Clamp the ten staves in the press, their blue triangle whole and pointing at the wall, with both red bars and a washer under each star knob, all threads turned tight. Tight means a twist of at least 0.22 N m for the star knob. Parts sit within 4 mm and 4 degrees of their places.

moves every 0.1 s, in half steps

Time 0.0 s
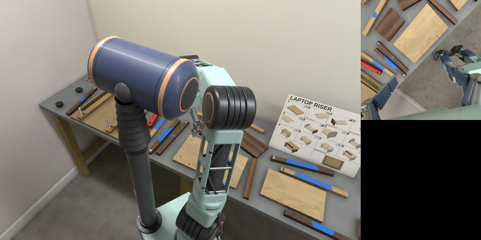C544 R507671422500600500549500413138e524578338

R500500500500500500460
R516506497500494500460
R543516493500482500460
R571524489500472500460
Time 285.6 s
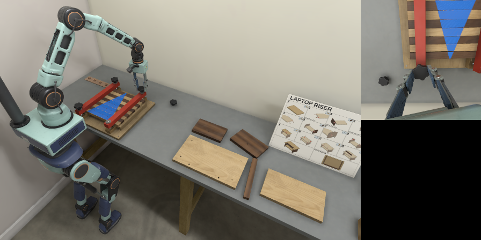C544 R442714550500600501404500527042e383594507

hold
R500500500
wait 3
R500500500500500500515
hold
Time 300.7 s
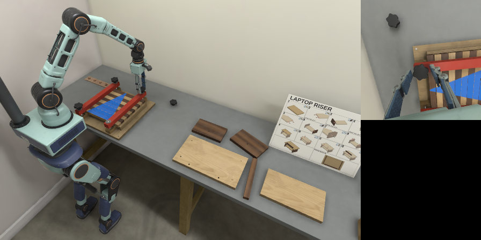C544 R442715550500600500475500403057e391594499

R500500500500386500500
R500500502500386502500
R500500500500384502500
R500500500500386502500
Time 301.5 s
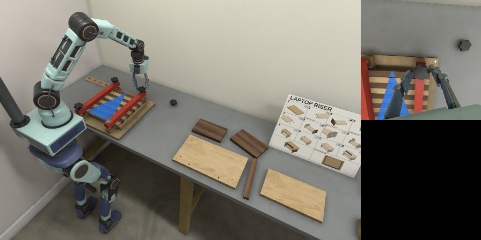C544 R442714550500600500598500481057e401596489

R500502500500384502500
R500502500500384500500
R498500500500384500500e528514472
R498498500500386500500
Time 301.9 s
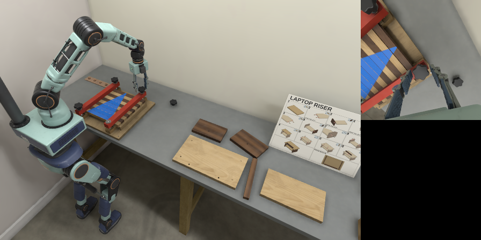C544 R442714550500600500570500572057e407599484

R500500500500386500500
R500502500500386500500
R500502500500386502500
R500500500500398502500
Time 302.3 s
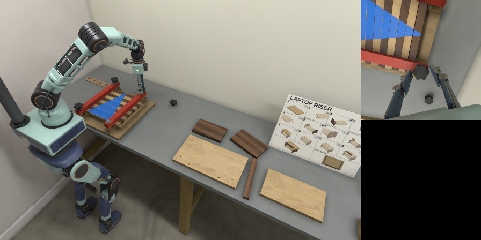C544 R442715550500600500492500600057e413603479

R500500500500440500500
R498500500500478500500
hold
hold
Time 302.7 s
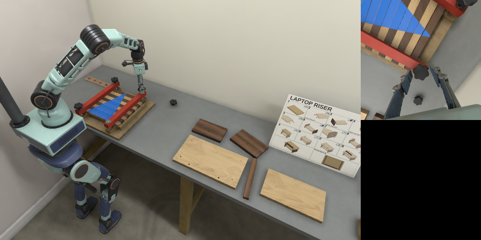C544 R442715550500600500474500596057e414604477

R502500500500502500478
hold
hold
hold
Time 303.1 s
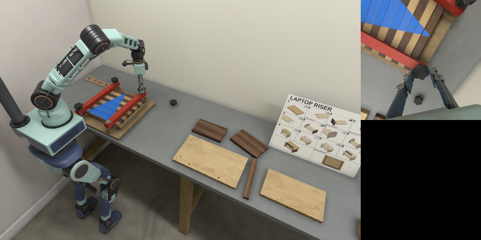C544 R442715550500600500474500597043e414604477

hold
hold
R498500500500510500500
R498500500500552500490e489492507
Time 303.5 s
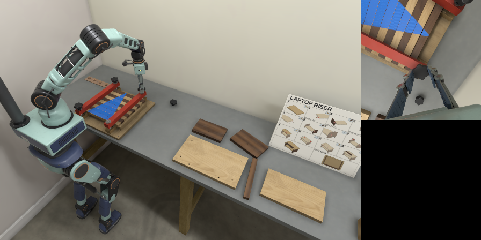C544 R442715550500600500482500598042e414604477

R498500500500596498500
R498500500500614498500
R500500500500614500500
R500500500500616500500
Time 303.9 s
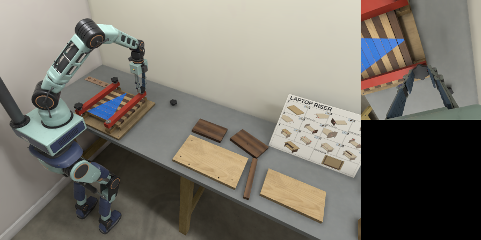C544 R442715550500600500561500579042e409600482

R500500500500616498500e476486524
R500500500500616498500
R502500500500614500500
R502500500500616500500
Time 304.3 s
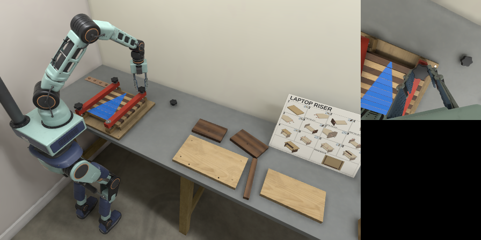C544 R442715550500600500600500504042e404597487

R502500500500616498500
R502500500500614498500
R502500500500614498500
R502500500498614498500
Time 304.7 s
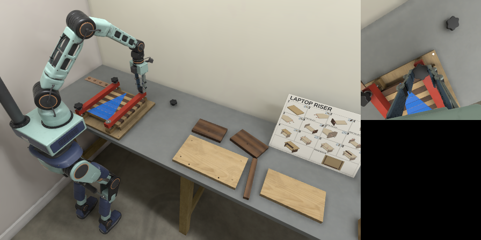C544 R442715550500600500567501426042e398595493

R502500498498616498500e480494521
R502500498498616498500
R500500498498616498500
R500500498498616498500
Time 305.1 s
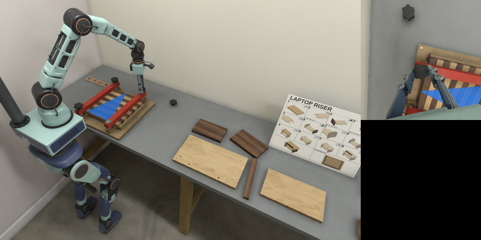C544 R442715550500600501486501401042e393594497

R500500498498614498500
R500500498498616498500
R500500498498616500500
R500500498498616500500
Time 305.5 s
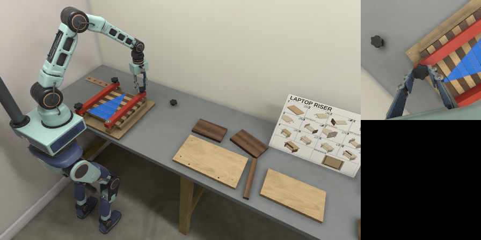C544 R442715550500600501416500446042e388594503

R500500498498616500500
R498500498498616500500e480502521
R498500498498606500500
R498500498498562500500
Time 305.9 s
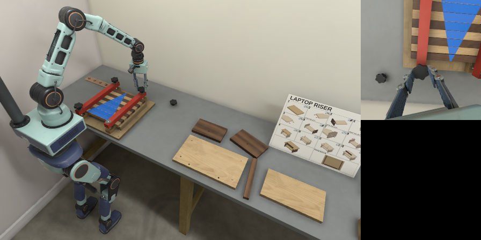C544 R442715550500600501403500523042e384594507

R498500498498520500500
hold
hold
R498500498498498500515
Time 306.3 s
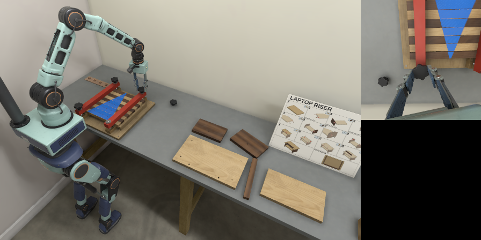C544 R442715550500600501404500527042e384595508

hold
hold
hold
R500500500500488500500
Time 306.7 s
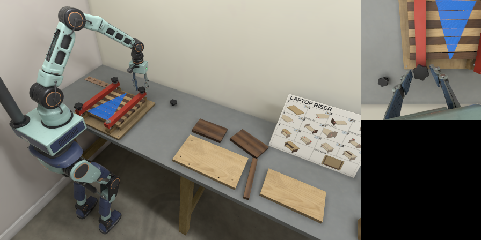C544 R442715550500600500403500525057e383595508

R500500500500448500500
R500500500500408500500
R502500498500392500500
R502500500500390502500
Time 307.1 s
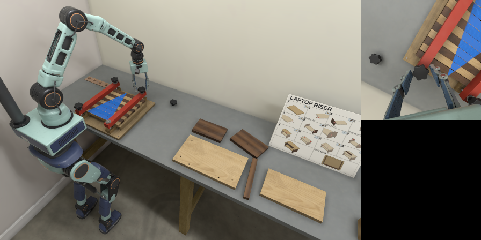C544 R442715550500600500409500460057e386594505

R502500500500388502500
R500500500500390500500
R500500500500388500500
R500500500500390500500e526502474
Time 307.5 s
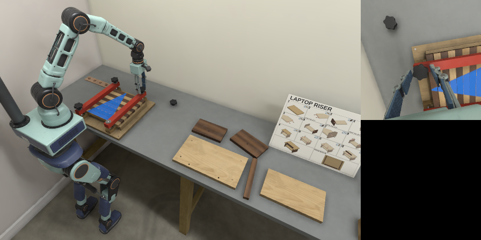C544 R442715550500600500469500405057e391594500

R502500500500390502500
R502500500500392502500
R500500502500390500500
R500500500500388500500
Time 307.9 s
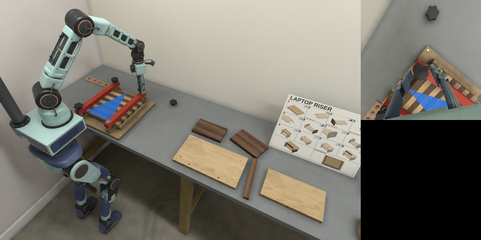C544 R442715550500600500550500413057e396595495

R500500500500390500500
R500500500500390500500
R498500502500390502500e526510476
R500500502500388502500
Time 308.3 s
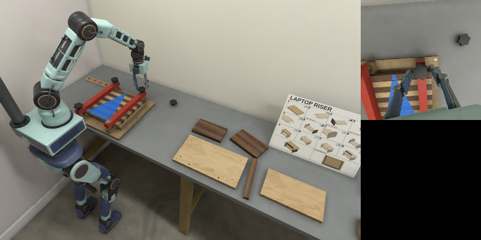C544 R442715550500600500598500479057e400596490

R500502500500390500500
R498500500500390500500
R498500500500390500500e528514474
R502500500500400500500
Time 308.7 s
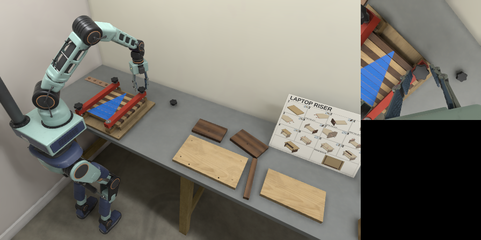C544 R442715550500600500582500558057e406598485

R500500500500442500500
R498500500500480500500
hold
hold
R500500500500502500478
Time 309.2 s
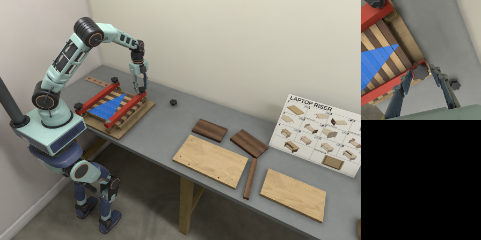C544 R442715550500600500570500571057e408599483

hold
hold
hold
hold
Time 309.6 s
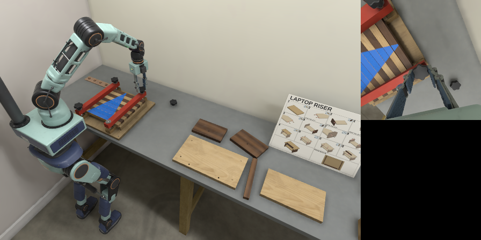C544 R442715550500600500571500571042e408599483

hold
R500500500500510500500
R500500500500550500490
R502500500500588500500
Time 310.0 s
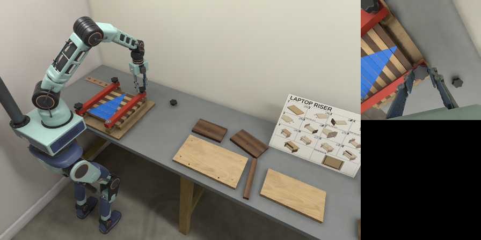C544 R442715550500600500576500565042e406599484

R502500500500604500500
R502500500500606500500
R502500500500608500500
R502500498500608500500e481494519
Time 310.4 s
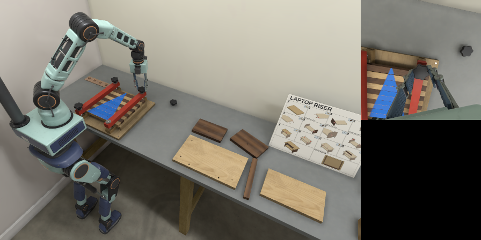C544 R442715550500600500600500493042e401596490

R502500498500608500500
R502500498500608500500
R502500498500608500500
R500500498500608500500
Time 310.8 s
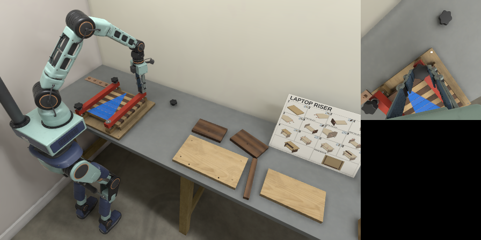C544 R442715550500600500554500416042e397595494

R500500498500608498500
R500500498500608498500
R500500496500606500500e485498519
R500500498498606500500
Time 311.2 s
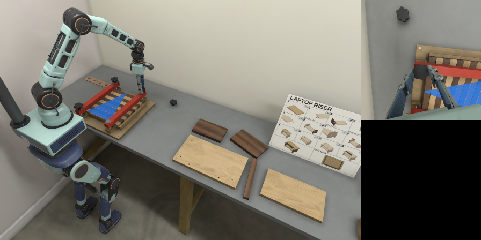C544 R442715550500600501476500403042e392594499

R500500498498608500500
R498500498498608498500
R498500498498608498500
R498500498498606500500e483502519
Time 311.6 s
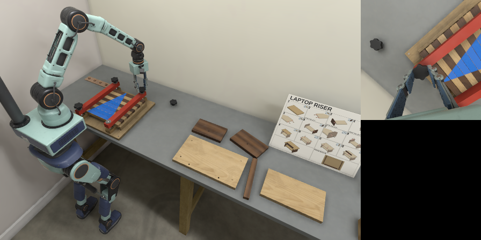C544 R442715550500600501413500451042e387594504

R498500498498608500500
R498500498498596500500
R498500498498558500500
R498500498498518500500
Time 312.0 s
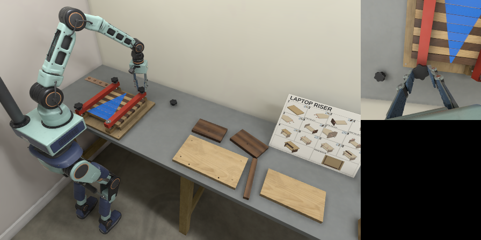C544 R442715550500600500401500514042e384595507

hold
hold
R498500498500500500515
hold
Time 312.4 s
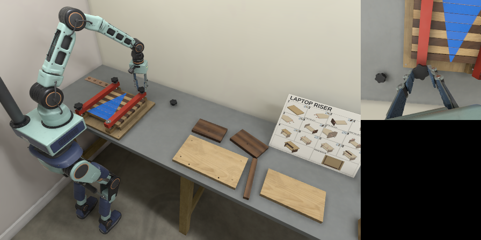C544 R442715550500600501401500516044e384595507

hold
R500500502498498500500
hold
hold
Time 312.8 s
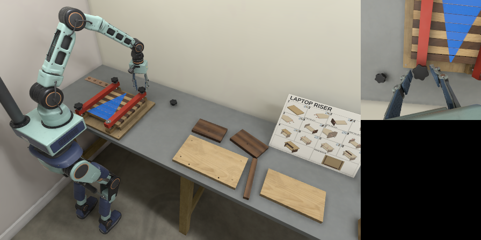C544 R442715550500600500401500516057e384595508

R500496498
R502470500500496500500
R508444501500490500500
R522432498500468500500
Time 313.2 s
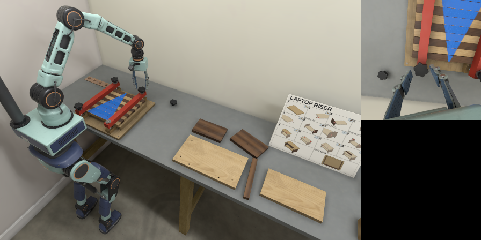C544 R443709550500600500401500512057e383593506

R538438497500446500500
R550468496500430500500
R554500496500422502500
R556522496498420502500
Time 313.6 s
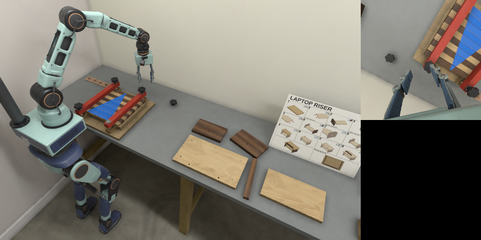C544 R451701549500600500404500471057e388594502

R558530496500420500500
R556532498500420500500
R556530496500420500500
R556530496502420500500e555536486
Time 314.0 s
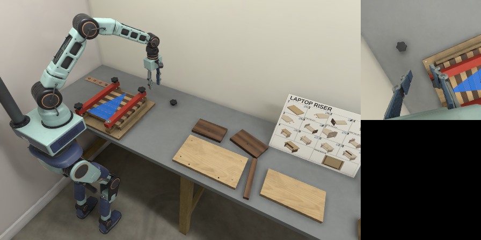C544 R465708549500600499444499417057e400602503

R554530496502422500500e553538484
R554530496500420500500
R554530498500420500500
R556530496502420500500
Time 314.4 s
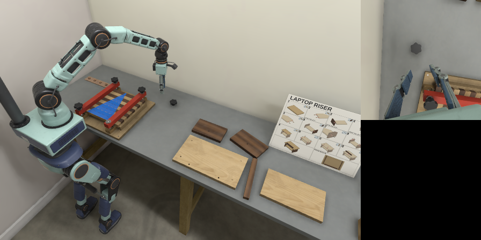C544 R477714548499600499501499400057e411612500

R557530494502422500500
R556530496500420498500
R552532498500424498500
R538538497500444500500
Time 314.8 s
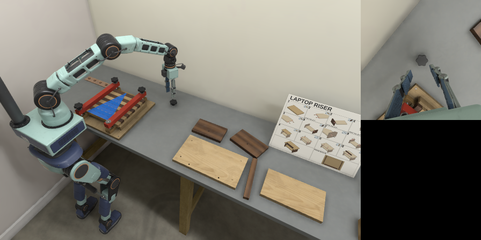C544 R489721547500600500556500417057e421624499

R524544498500466500500
R512532499500484498500
hold
R500500500
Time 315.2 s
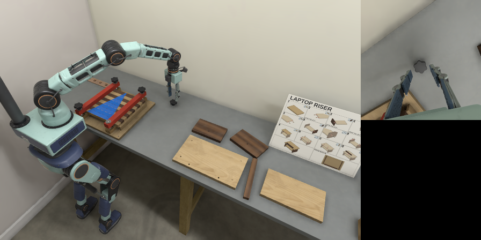C544 R493727547500600500568500427057e424630499

R500502500500500500500
hold
R498500502
hold
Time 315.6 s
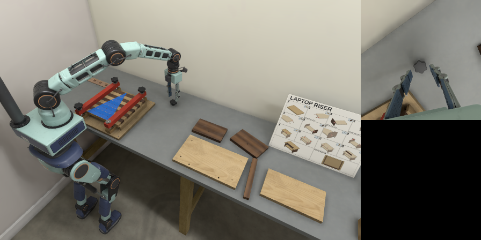C544 R492727547500600500568500427057e424630499

hold
R500518502
R500532504
R500536504500498500500
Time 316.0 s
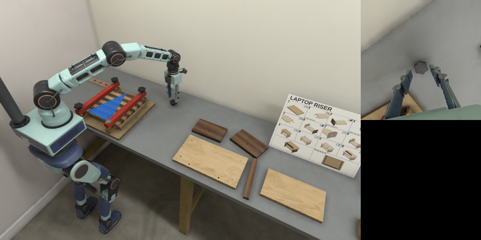C544 R492731547500600500568500427057e424632500

R502530502
R500528498
R500526498
R500516500
